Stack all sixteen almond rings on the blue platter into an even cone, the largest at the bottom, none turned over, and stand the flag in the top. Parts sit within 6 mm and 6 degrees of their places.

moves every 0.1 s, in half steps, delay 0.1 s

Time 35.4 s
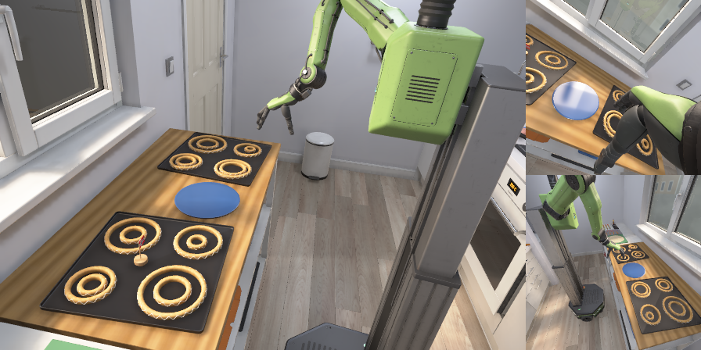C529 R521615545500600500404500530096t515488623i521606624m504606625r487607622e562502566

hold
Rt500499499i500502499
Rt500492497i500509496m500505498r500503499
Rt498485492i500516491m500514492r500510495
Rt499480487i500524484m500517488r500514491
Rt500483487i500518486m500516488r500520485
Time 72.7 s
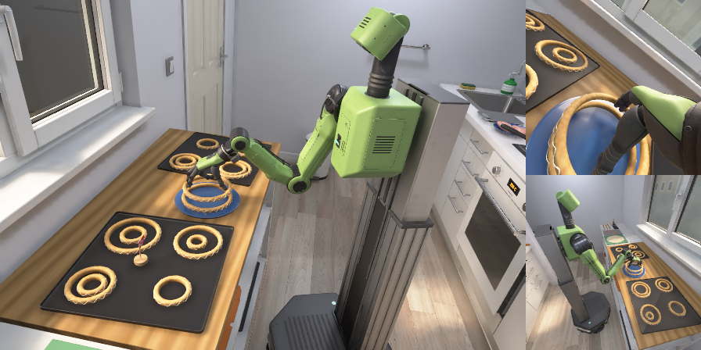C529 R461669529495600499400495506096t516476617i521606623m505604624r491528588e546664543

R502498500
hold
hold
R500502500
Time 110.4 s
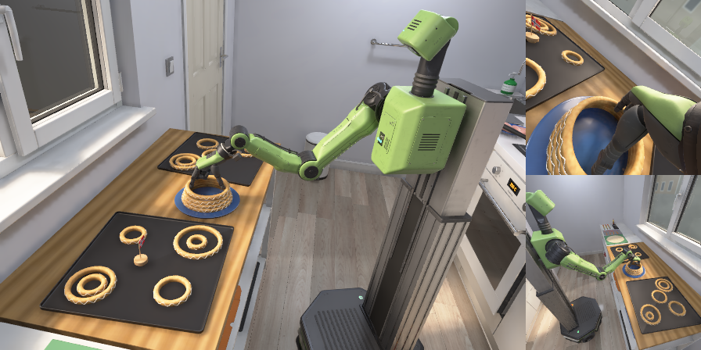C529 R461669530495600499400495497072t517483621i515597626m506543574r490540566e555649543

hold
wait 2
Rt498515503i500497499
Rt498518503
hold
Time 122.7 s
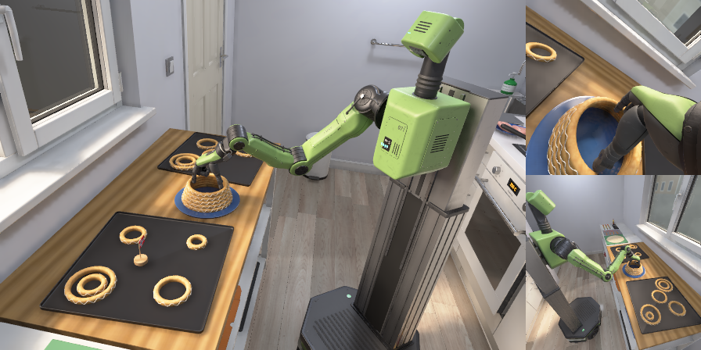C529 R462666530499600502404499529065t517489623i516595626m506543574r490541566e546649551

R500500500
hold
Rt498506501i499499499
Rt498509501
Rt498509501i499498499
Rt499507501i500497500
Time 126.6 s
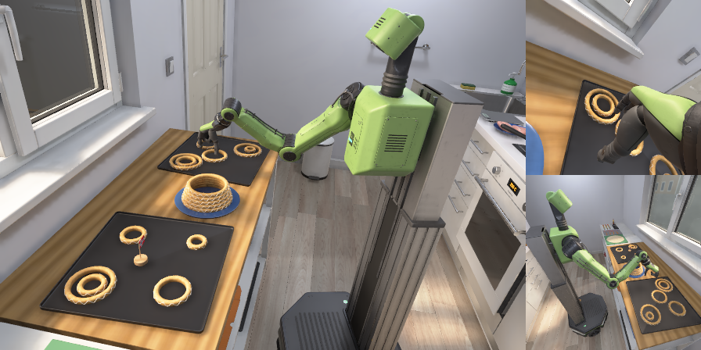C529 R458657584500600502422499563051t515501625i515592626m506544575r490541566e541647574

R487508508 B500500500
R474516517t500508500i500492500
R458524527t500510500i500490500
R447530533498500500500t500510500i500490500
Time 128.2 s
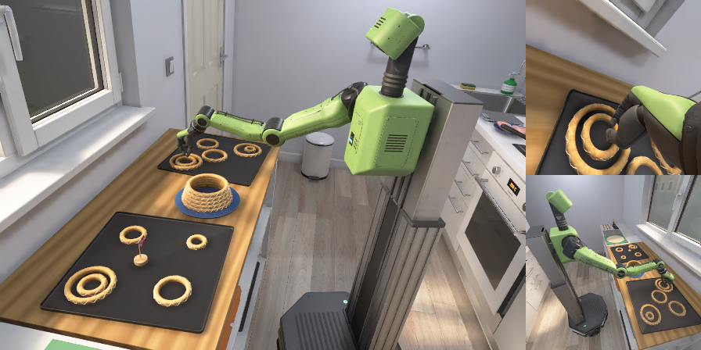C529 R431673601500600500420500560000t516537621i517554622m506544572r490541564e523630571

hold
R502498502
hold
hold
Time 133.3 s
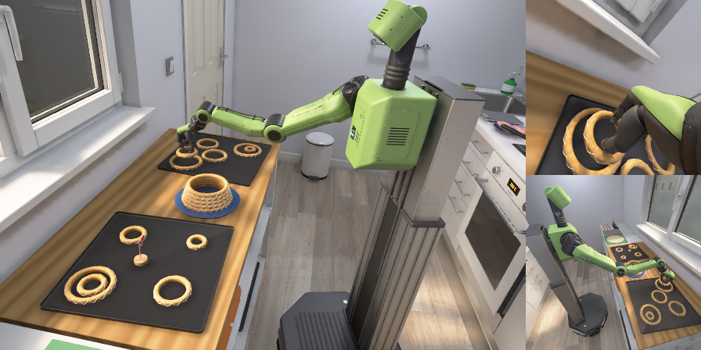C529 R431668601498600501419498558021t516516626i516560624m506544574r490541566e524626571

hold
hold
R515500494500504500500
R532502490500506500500
R548506488500508500500
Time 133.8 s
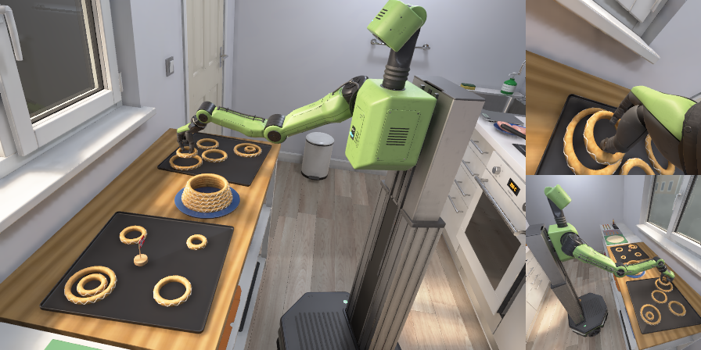C529 R432668600498600501420498559021t516516626i516560624m506544574r490541566e525627572

R558508486500510502500
R573510480500510502500
R584510475500510502500
R590512474500510500500
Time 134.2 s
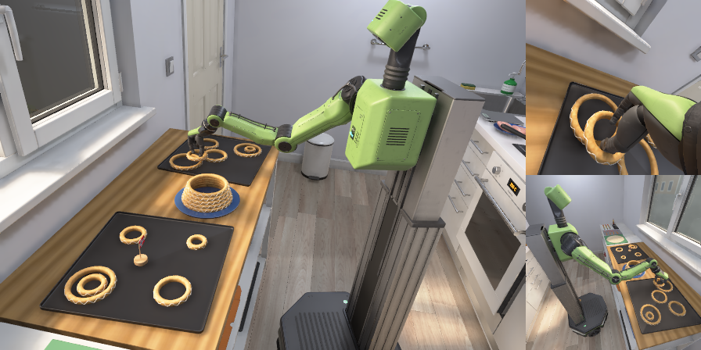C529 R445670597497600502424497565021t516516626i516560624m506544574r490541566e537639575

R590512474500510500500
R580512477500508500500
R567510481500506500500
R553508483
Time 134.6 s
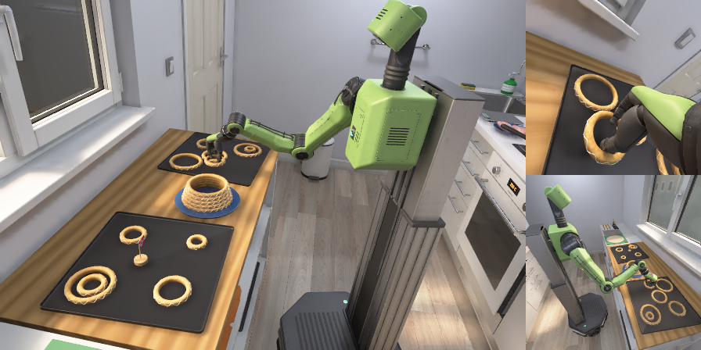C529 R464672592496600502429495570021t516516626i516560624m506544574r490541566e555648579

R538506485500502500500
R519502493
hold
hold
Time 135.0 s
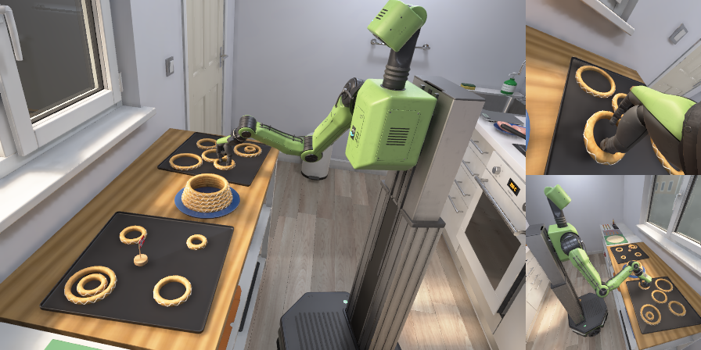C529 R473673589495600502430495571021t516516626i516560624m506544574r490541566e563650581

hold
R500510498500498500500
R500518498
R500522498500496500500
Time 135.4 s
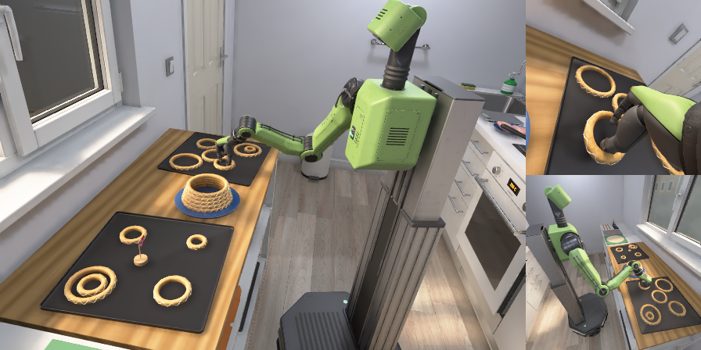C529 R473674589495600502430495571021t516516626i516560624m506544574r490541566e563650581

R500520498500496500500
R500520498500496500500
R500518498500496500500
R500512498
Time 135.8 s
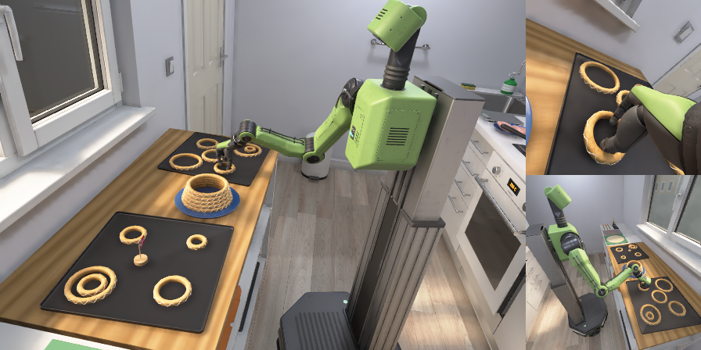C529 R473679589496600502428495569021t516516626i516560624m506544574r490541566e564651580

hold
hold
hold
Rt499514499i499500501
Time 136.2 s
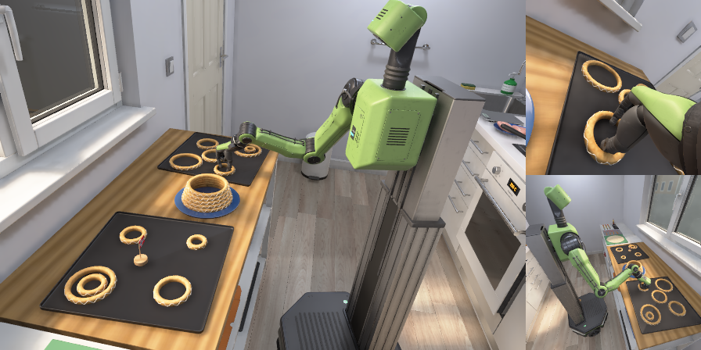C529 R473680588495600502427495568021t515516625i516560624m506544574r490541566e565651580

Rt500509499i499502501
Rt500513498i500497500m500500498r500500498
Rt501512497i501491498m500500497r500500497
Rm500500497
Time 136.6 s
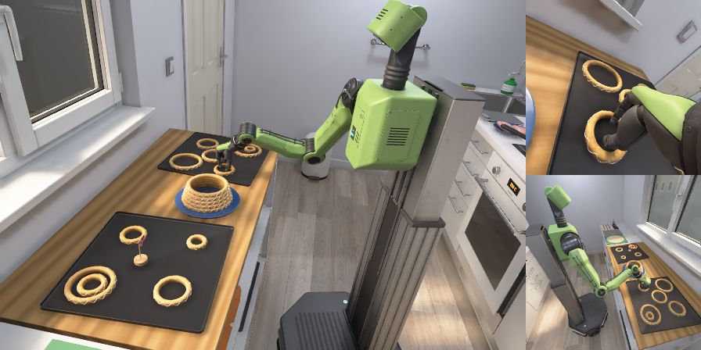C529 R473680588496600502427496568012t515525625i515561625m506544574r490541566e565651580

Rm500500497r500500497
Rt500503499m500500497r500500497
Rt499498502i499508502m500500503r500500503
Rt499496502i499506502
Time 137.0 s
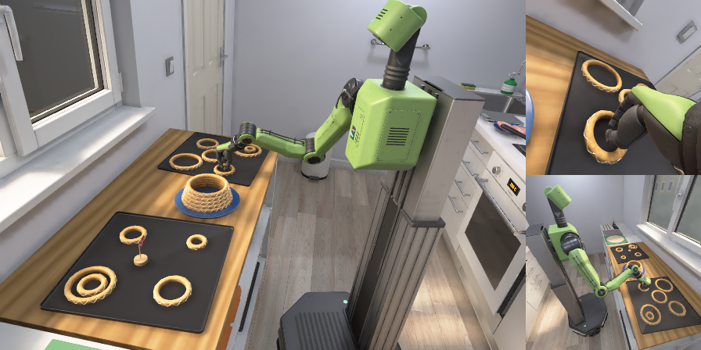C529 R473680588496600502427495568000t516535622i517553623m507544570r490541562e565651580

Rt500500501i500501500m500500503r500500503
R500490500t500500501i500503501m500500502r500500502
R500474500500504500500
R500462500500506500500i499504501
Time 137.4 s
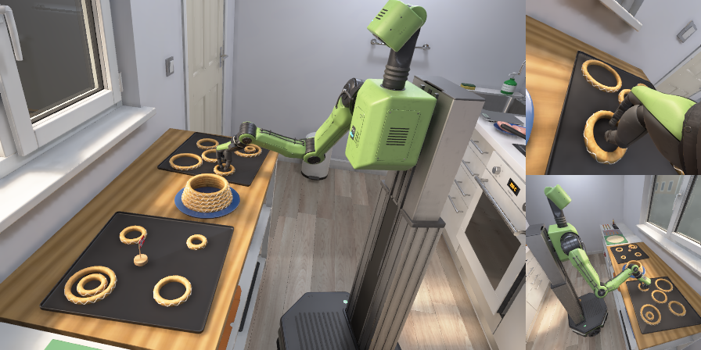C529 R473679588496600502427495568002t515533624i516557624m507544573r490541565e565651580

R500458498500506500500
R500468498500506500500
R500484500
hold
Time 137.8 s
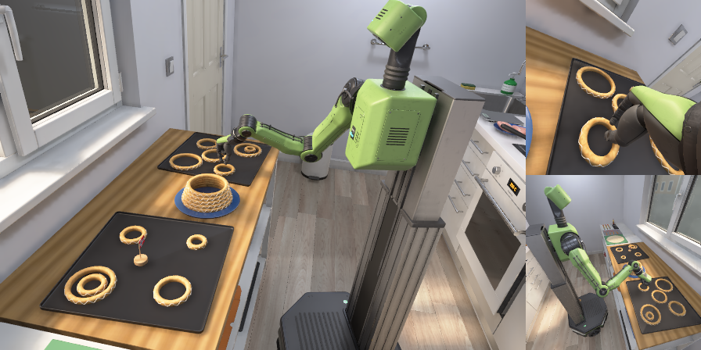C529 R473672588495600502430495571005t515532625i515561625m507544575r490540566e562650581

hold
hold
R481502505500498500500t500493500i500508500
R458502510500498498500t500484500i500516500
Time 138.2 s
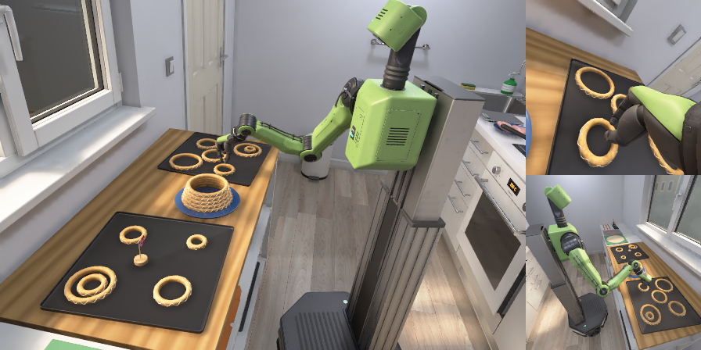C529 R472671589496600502430495572005t515532625i515561625m507544575r490540566e561650581

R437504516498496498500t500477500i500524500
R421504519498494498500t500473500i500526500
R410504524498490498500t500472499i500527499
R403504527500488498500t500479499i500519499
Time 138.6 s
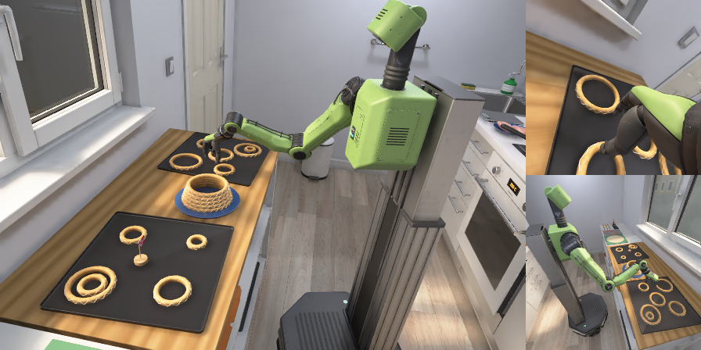C529 R457672592498600501428498569044t515507625i515588626m507544575r490540566e550646577

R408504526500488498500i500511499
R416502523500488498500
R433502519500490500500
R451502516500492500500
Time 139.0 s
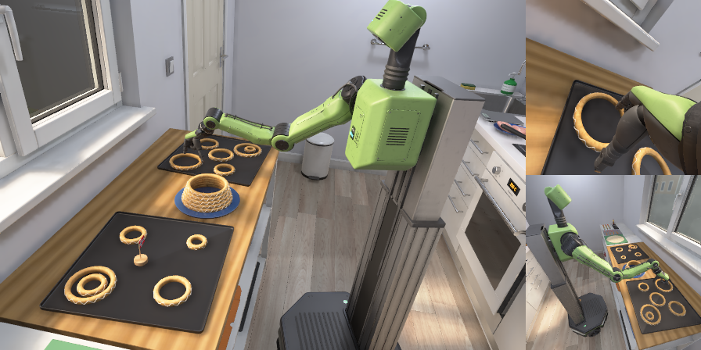C529 R438673597500600500421500562067t515490624i515602625m507544575r490540566e532635572

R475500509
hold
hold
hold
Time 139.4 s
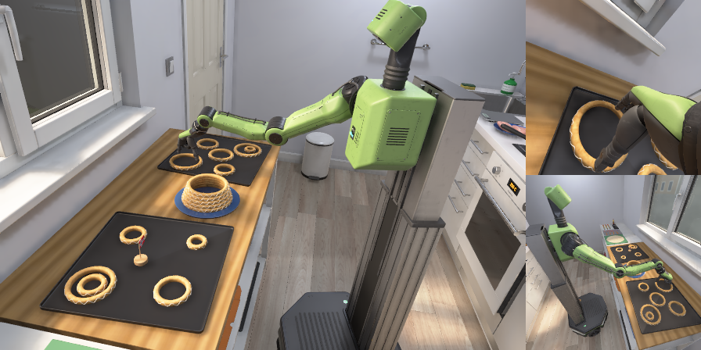C529 R433673599500600500420500560068t515490624i515602625m507544575r490540566e526628571

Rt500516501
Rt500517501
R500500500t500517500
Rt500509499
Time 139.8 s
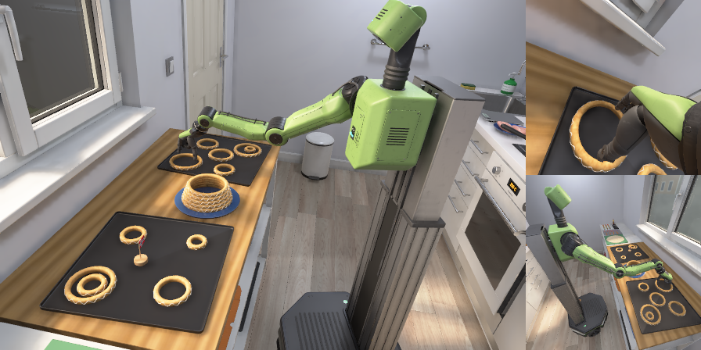C529 R433673599500600500420500560053t515505625i515602625m507544575r490540566e526629571

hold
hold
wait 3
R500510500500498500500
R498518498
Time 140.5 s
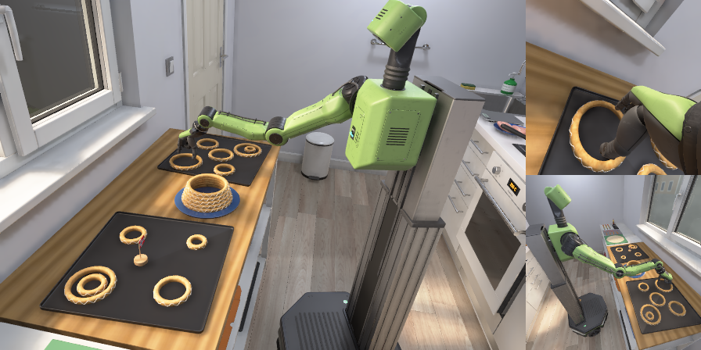C529 R433673599500600500420500560047t515511624i515602625m507544575r490540566e526629571

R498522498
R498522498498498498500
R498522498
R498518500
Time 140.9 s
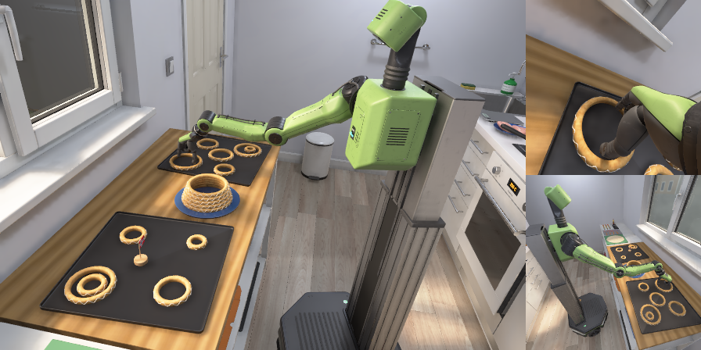C529 R433678599501600499419501559047t515511624i515602625m507544575r490540566e525628570

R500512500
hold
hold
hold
